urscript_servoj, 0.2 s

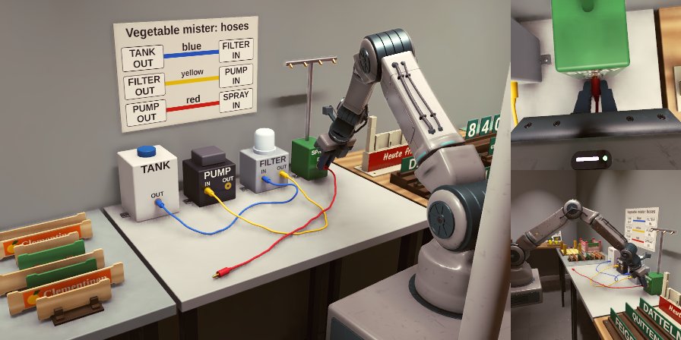R joints 15 49 -16 84 49 29 -59, 703 -261 906, 48 -4 -87, -6 -100 1, 13. Torso joints 525. Camera -408 799 1490, 75 -55 -37, -58 -81 1
servoj([0.2598, 0.8503, -0.2853, 1.4627, 0.8484, 0.5000, -1.0295])
rq_move(224)
set_torso([0.525])

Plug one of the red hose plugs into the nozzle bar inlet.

servoj([0.2639, 0.8736, -0.2760, 1.4186, 0.8576, 0.4957, -1.0260])
rq_move(255)
